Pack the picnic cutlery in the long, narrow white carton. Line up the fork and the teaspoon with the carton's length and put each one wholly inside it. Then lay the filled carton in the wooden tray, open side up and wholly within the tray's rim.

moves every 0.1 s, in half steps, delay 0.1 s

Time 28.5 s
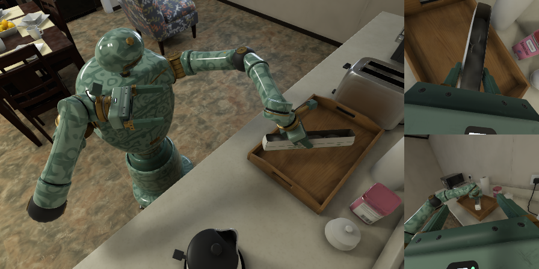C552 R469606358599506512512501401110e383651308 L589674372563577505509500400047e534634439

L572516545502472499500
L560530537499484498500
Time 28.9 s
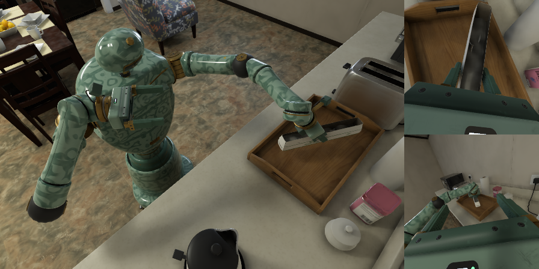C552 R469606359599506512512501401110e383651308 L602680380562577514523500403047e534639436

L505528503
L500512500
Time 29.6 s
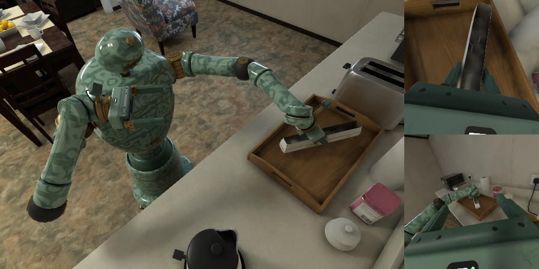C552 R469606358599506512512501401110e383651308 L603684380562577514523500403047e535641437

L497494500
hold
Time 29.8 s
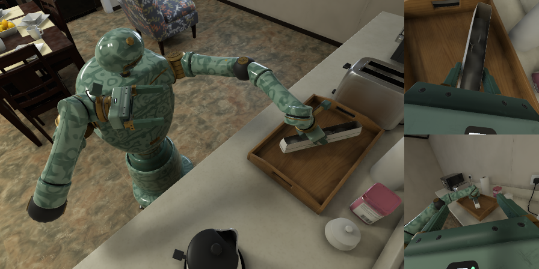C552 R469606358599506512512501401110e383651308 L603684380562577514523500403047e535641437

hold
hold
L498510501
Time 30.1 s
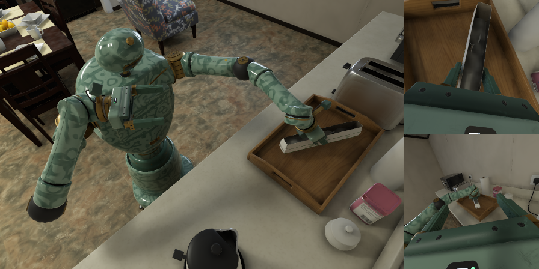C552 R469606358599506512512501401110e383651308 L603684380562577514523500403047e534641436

L498522501
L498530501
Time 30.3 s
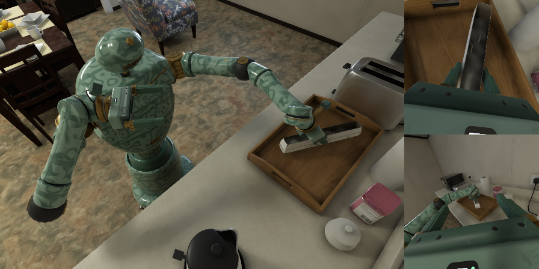C552 R469606359599506512512501401110e383651308 L603686380562577514523500403047e535642437

L498530501502502499500
L498526501
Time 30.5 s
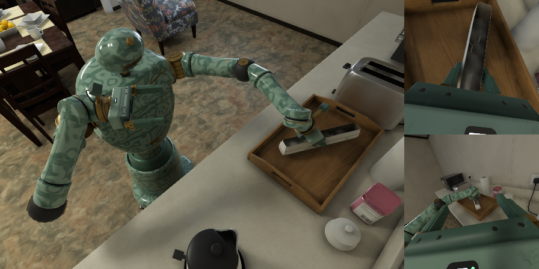C552 R469606358599506512512501401110e383651308 L603688380562577514523500403047e535643437

L498520501
L498516501
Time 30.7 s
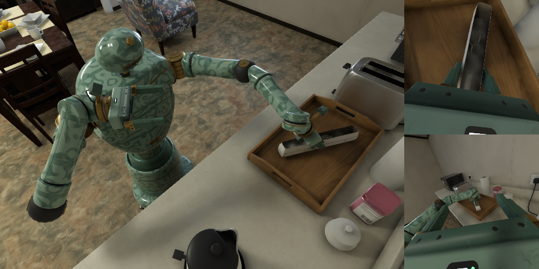C552 R469606358599506512512501401110e383651308 L603692380563577514522500402047e535645437

L498512501500500500529
hold
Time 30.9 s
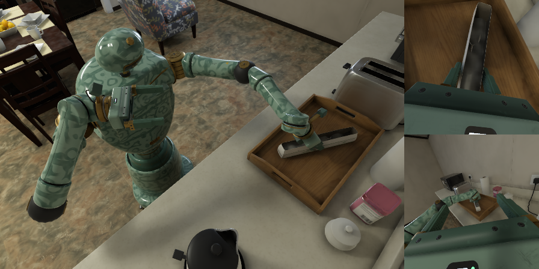C552 R469606358599506512512501401110e383651308 L603694380563577514522500402048e536646437

hold
L500500500
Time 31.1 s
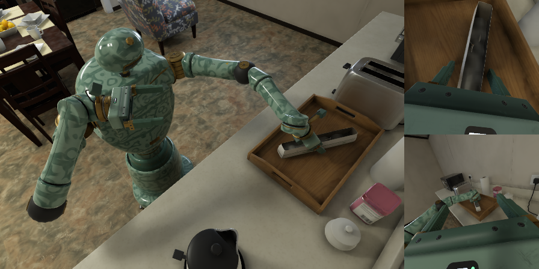C552 R469606359599506512512501401110e383651308 L603694380563577514522500402076e536646437

hold
hold
hold
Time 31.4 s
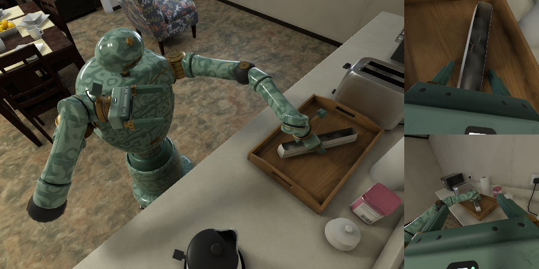C552 R469606359599506512512501401110e383651308 L603695380563577514522500402076e535646437

hold
hold
L500500503
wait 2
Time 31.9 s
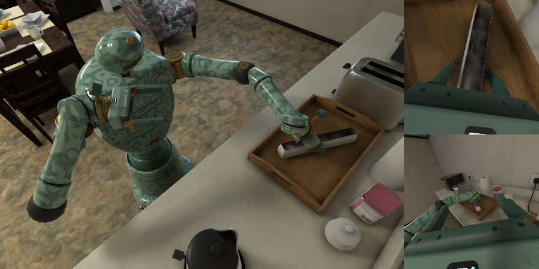C552 R469606359599506512512501401110e383651308 L603695380563577514522500402076e536646437

hold
L486468498
L472436497500500500507
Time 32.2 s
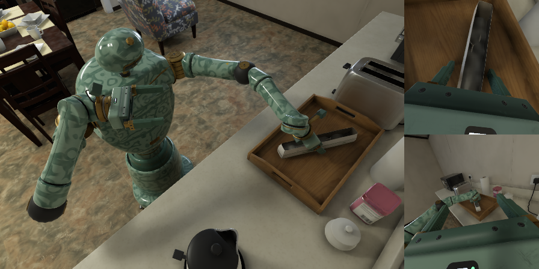C552 R469606359599506512512501401110e383651308 L603695380563577514522500402076e536646437

L458412498500504500500
L445406505500510500516
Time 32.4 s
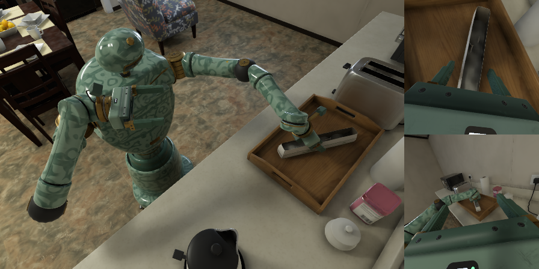C552 R469606358599506512512501401110e383651308 L600686380563577514522500402083e535640439

L437410517500522500500
L432416526500532500510
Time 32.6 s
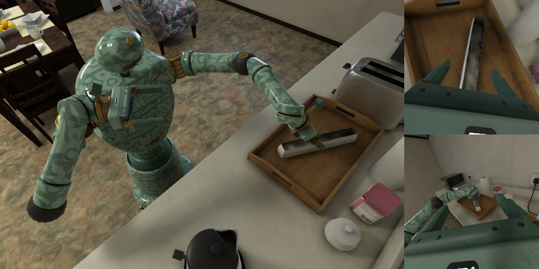C552 R469606358599506512512501401110e383652308 L594677380564576511517500401094e536633446

L428424532501536502500
L428430532501534502506
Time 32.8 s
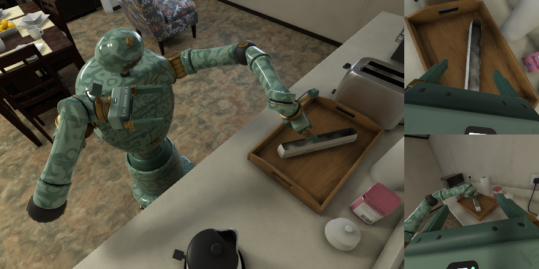C552 R469606359599506512512501401110e383652308 L586668383565576503504500400104e537628455

L440442527501526502500
L455458523501516502500
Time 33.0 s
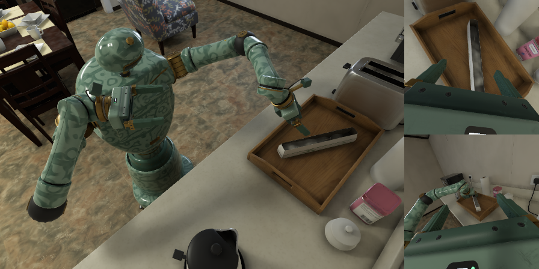C552 R469606359599506512512501401110e383652308 L579661386564576495492500400110e536625462

L476478514
L491492505
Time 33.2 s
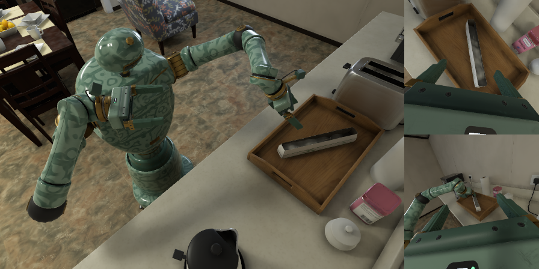C552 R469606359599506512512501401110e383652308 L576658388564577493488501401110e536625464

L498498501498500501500
hold
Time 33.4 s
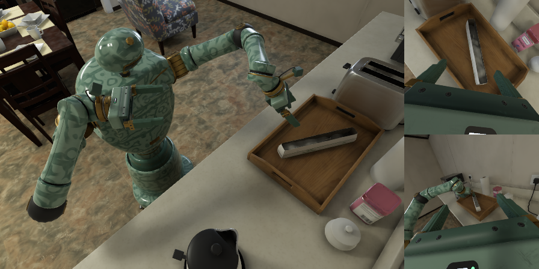C552 R469606359599506512512501401110e383652308 L575657389564577493487501401110e536624465

hold
hold
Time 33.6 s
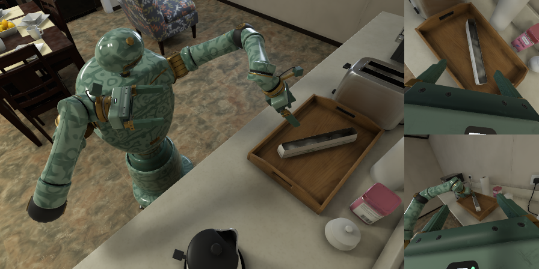C552 R469606358599506512512501401110e383651308 L575657389563577492487500401110e536624465

hold
hold
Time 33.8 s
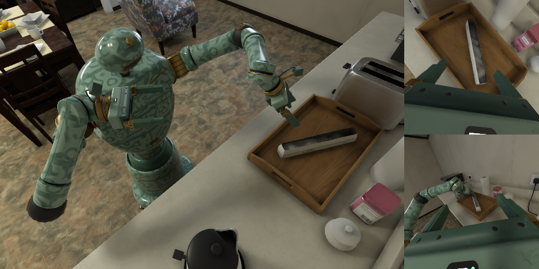C552 R469606359599506512512501401110e383651308 L575657389563577492487500401110e536624465

hold
hold
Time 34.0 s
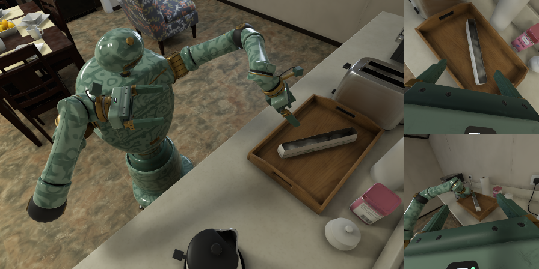C552 R469606359599506512512501401110e383651308 L575657389563577492487500401110e536624465

hold
hold
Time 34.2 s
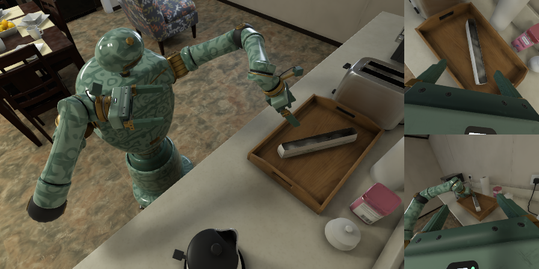C552 R469606359599506512512501401110e383651308 L575657389563577492487500401110e536624465

hold
hold
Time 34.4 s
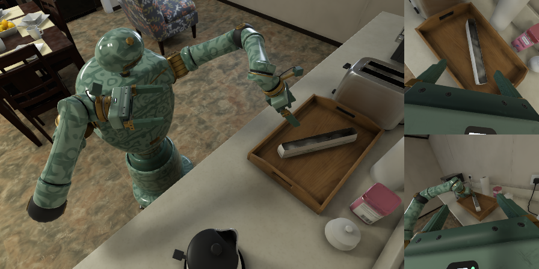C552 R469606359599506512512501401110e383651308 L575657389563577492487500401110e536624465

done
